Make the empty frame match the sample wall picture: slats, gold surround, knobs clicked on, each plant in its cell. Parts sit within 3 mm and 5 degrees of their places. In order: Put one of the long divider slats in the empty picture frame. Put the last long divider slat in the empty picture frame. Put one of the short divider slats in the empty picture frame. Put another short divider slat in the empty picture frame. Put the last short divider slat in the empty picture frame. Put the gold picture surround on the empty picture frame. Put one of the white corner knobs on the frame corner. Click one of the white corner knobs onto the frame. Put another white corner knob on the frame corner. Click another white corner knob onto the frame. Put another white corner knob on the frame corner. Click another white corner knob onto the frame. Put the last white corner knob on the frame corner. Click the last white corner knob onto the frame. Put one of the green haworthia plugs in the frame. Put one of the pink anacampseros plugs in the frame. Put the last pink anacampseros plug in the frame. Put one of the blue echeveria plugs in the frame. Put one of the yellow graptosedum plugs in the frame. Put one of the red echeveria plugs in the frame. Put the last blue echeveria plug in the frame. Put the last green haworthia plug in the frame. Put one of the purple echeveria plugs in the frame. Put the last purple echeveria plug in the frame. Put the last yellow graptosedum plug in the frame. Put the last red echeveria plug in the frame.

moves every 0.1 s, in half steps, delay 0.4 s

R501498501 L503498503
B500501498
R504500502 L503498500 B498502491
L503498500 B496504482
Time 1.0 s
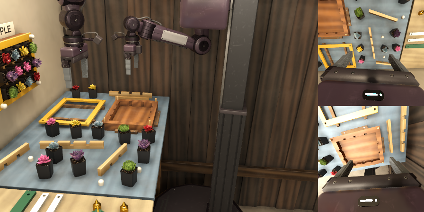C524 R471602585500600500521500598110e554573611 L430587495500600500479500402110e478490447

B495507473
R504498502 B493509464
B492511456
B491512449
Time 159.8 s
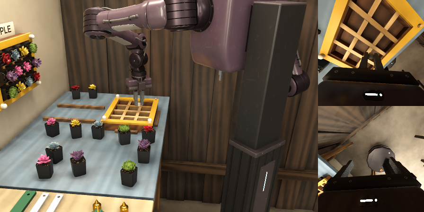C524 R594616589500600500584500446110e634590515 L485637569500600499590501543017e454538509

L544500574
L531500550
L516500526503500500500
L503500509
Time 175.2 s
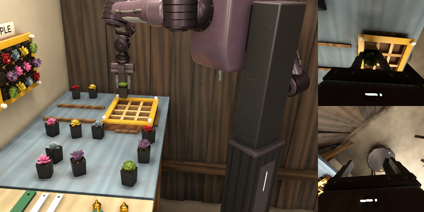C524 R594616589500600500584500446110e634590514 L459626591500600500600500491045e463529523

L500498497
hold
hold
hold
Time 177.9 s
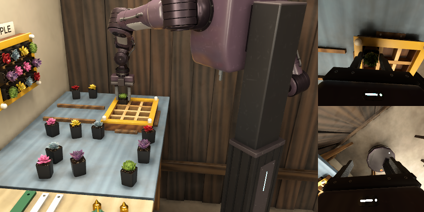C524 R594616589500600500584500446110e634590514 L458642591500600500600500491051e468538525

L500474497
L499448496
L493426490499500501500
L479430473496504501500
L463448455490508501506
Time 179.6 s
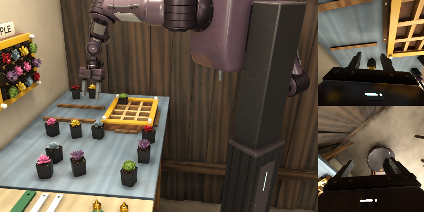C524 R594615589500600500584500446110e634590514 L419626550489595470593500464057e454526512

L432506429486514508500
L443510441486512508500
L464512460491508505500
L485510481497504503500
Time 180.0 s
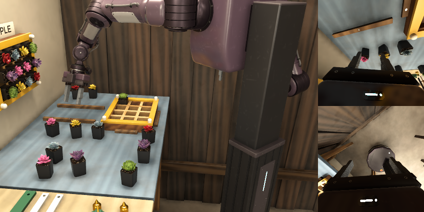C524 R594615589500600500584500446110e634590514 L404627536481591462590500456057e453527509

L497504491
L503500497499500501500
hold
hold
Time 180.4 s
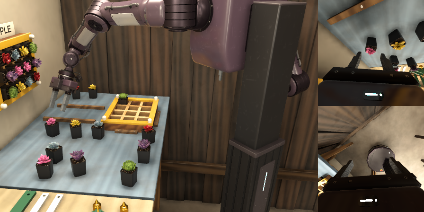C524 R594615589500600500584500446110e634590514 L395630527475587457587500450057e452531508

hold
hold
hold
L504496499
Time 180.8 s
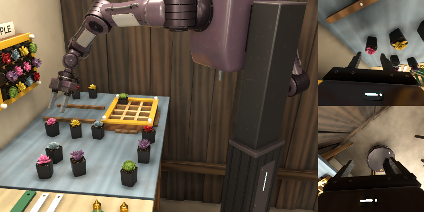C524 R594615589500600500584500446110e634590514 L395630527475587457587500450057e453531509

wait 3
L500506492500502500500
L495518483500506500500
L488542470500512500500e493530479
L484558463500512500500e496544476
L488548470500508500500e503540489
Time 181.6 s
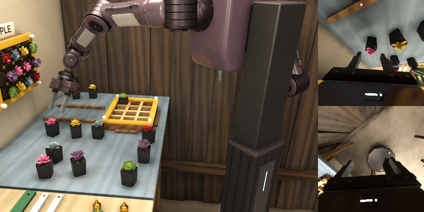C524 R594615589500600500584500446110e634590514 L395631526475587457586500449057e452531508

L495528486
L500512497
hold
L504496499
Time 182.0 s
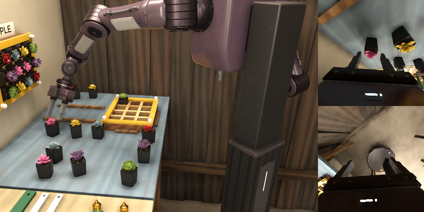C524 R594616589500600500584500446110e634590515 L391640520472586458583499444057e451538504

L504496496500500500497
hold
hold
hold
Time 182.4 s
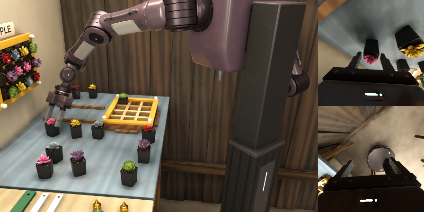C524 R594616589500600500584500446110e634590514 L391643520472587459582500443057e452540504

hold
hold
hold
hold
L501498499501500501497
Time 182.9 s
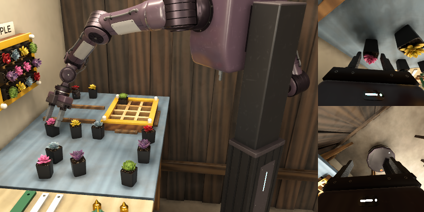C524 R594615589500600500584500446110e634590514 L391643520472587459582499443057e452540504

hold
L504496499500500500497
L504496499
L504498499500500500497
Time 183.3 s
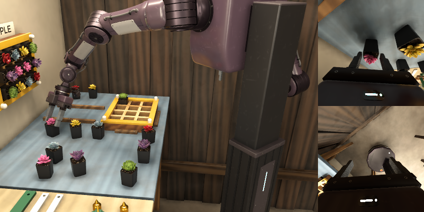C524 R594615589500600500584500446110e634590514 L391643520471587459582500443051e452540504

hold
L503498497500500500497
hold
hold
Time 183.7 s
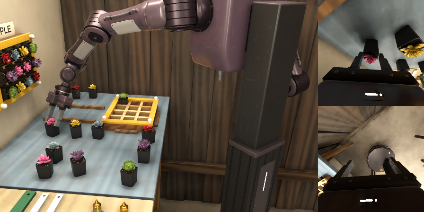C524 R594615589500600500584500446110e634590514 L391643520471587459582500443046e452540504

hold
L503488500
L506474500
L514452506500504500500
L527436513500510500500
L552444531500518500500
L574466545500526500500
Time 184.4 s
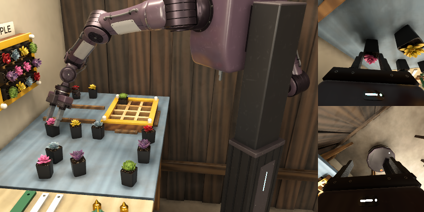C524 R594615589500600500584500446110e634590514 L391642520471587459582500443045e451537503

L585480554500532500500
L589486556500532500500
L592488559500532500500
L592490559500534500500
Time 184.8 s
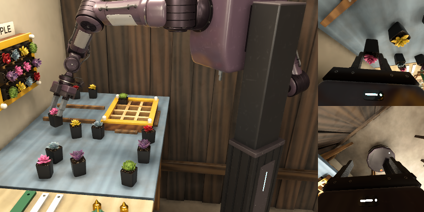C524 R594615589500600501584500446110e634590514 L401630527466587464573500432045e447525498

L589488558500534500500
L591488557499532499500
L592490559500532500500e527490549
L592490559500532500500
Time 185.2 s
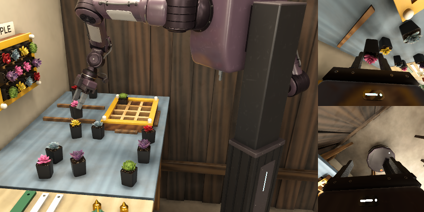C524 R594615589500600500584500446110e634590515 L419628538459587472556500417045e448521501

L591488557500532500500
L592488559500534500500
L591490557500534500500
L591492557501532499500
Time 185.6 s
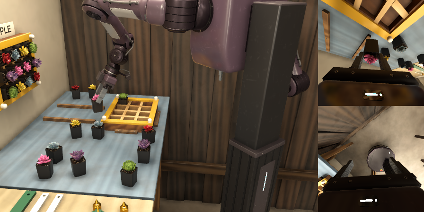C524 R594616589500600500584500446110e634591515 L439626551453587483533500406045e454519511

L582496551500530500500
L573502544500526500500
L547508529501516499500
L521508513501508499500
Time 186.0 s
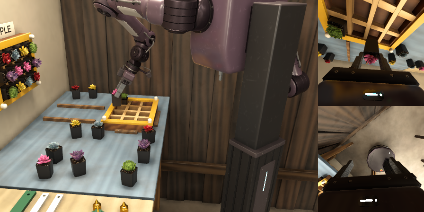C524 R594615589500600500584500446110e634591515 L459624565450587496508500400045e462519521

L507504502
hold
L499498496500500500500
hold
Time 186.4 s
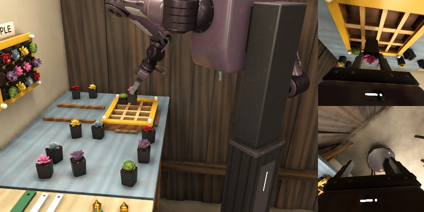C524 R594616589500600500584500446110e634591515 L472625573450587504492500400045e468520527

hold
hold
L497500497
hold
hold
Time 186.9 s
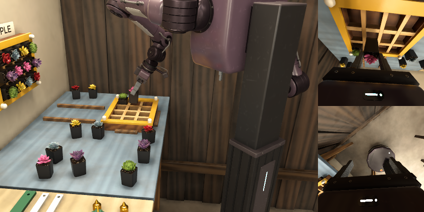C524 R594616589500600500584500446110e634591515 L473625574451587505491500400045e468520527

hold
hold
hold
hold
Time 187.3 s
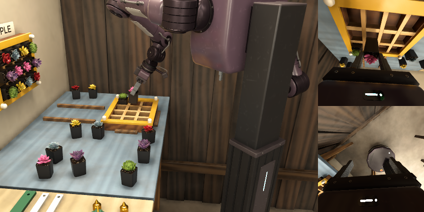C524 R594616589500600500584500446110e634591515 L472625574451587505491500400045e468520527

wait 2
L499502499
L499506499
L500516497
L500524497
L501534499
L501540499
L500544497
L500542497
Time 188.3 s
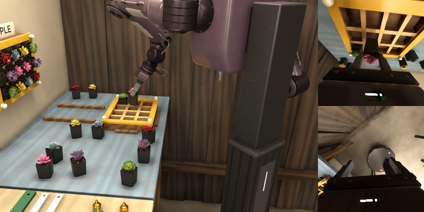C524 R594616589500600500584500446110e634591515 L472628573451587504491500400045e468523528

L500530497
L500516497
hold
hold
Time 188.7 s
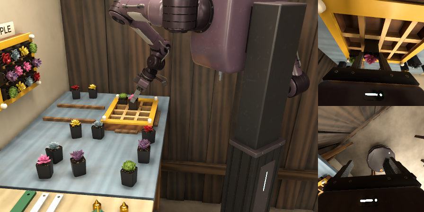C524 R594616589500600500584500446110e634591515 L472639574451587504491500400045e471529529

L500500497500500500506
hold
hold
hold
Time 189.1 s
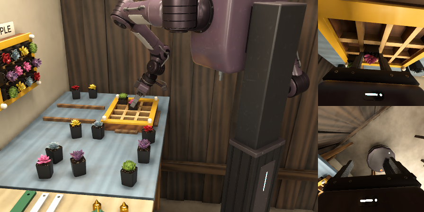C524 R594616589500600500584500446110e634591515 L472641574450587505491500400045e471531529

L500496497
L500488497
L500474497
L499446496
L495422489500498500506
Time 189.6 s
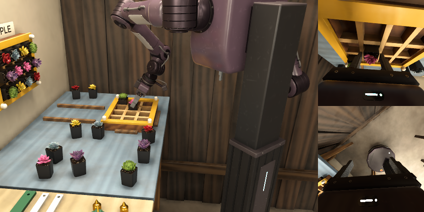C524 R594616589500600500584500446110e634591515 L472641574450587504491500400051e471531529

L487430469500488497500
L476452446500480494500e468456470
L463476427500472492500e463456458
L455494413500466489500e453476445
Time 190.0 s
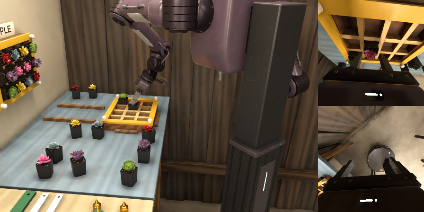C524 R594616589500600500584500446110e634591515 L472633573451587505491500400051e468523527

L457502406500464489500
L457502406502464490500
L457504406502464490500
L457504409503466489500
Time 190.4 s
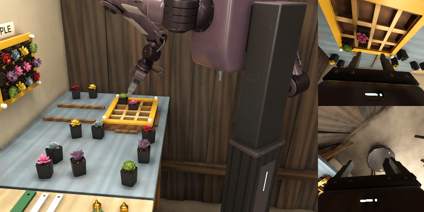C524 R594616589500600500584500446110e634591515 L466624561455589497508501400057e459515517

L458502410504466490500e460506400
L458502410503464492500e467512396
L458502410506464492500e477506392
L458502410506464492500
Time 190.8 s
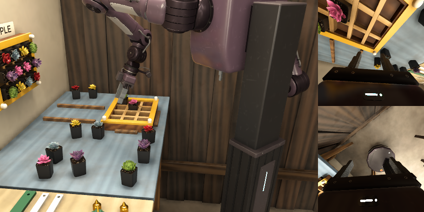C524 R594616589500600500584500446110e634590515 L456625540465593487536500407057e447515498

L459502411506464492500
L458502413507466493500e505520378
L458502413507466493500e515532377
L457502411507464493500
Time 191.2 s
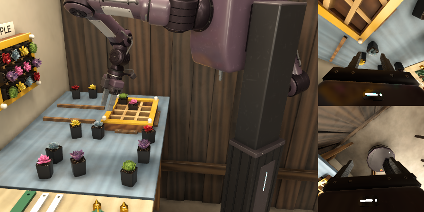C524 R594616589500600500584500446110e634590515 L445626518478596482562500422057e442516473

L457502411509464495500
L459502414509464495500
L459500414509464497500
L458500416509464497500
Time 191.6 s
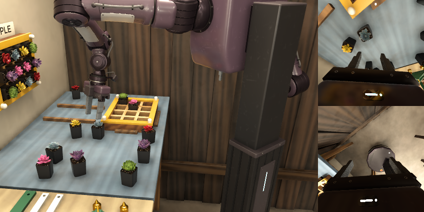C524 R594615589500600500584500446110e634590515 L436626501487598483579500439057e445521447

L458502416510466496500
L457502414510466499500e538504447
L455500416510464499500
L458502416510464499500
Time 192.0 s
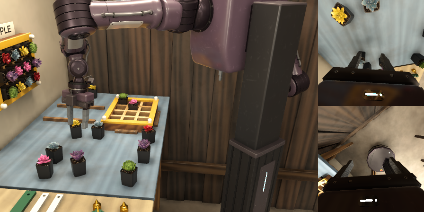C524 R594615589500600500584500446110e634590515 L426627481495599488593500463057e455525427

L462508426508468500500
L467512437507474502500
L477512458504484502500
L491510479501492501500
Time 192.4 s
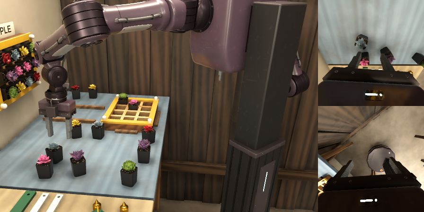C524 R594615589500600500584500446110e634590515 L416628462500600495599499490057e463526418

L499504493
hold
hold
hold
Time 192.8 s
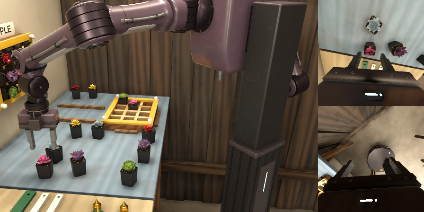C524 R594615589500600501584500446110e633590515 L409631450500600500600500507057e464526416

hold
hold
L506498503
hold
hold
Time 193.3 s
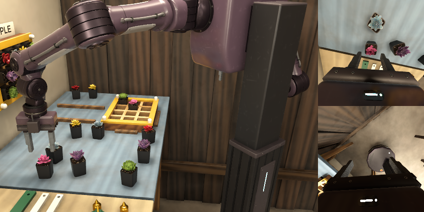C524 R594615589500600500584500446110e634590515 L409631450500600500600500507057e464526416

hold
L503508500
L503520500
L501542501
L501558501500502500500
